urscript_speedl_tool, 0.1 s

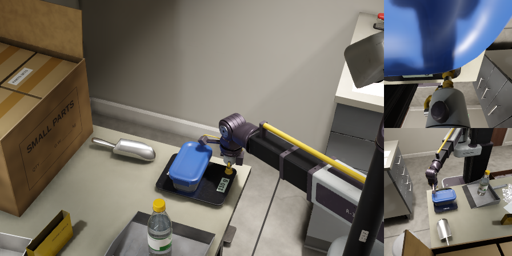R 145 1294 1304, 0 100 0, 17 0 99, 40. Camera 1306, 1 65 76, 100 -2 0

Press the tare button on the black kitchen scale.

speedl(in_tool([0.000, 0.000, -0.054, 0.00, 0.00, 0.00]), a=5)
rq_move(0)
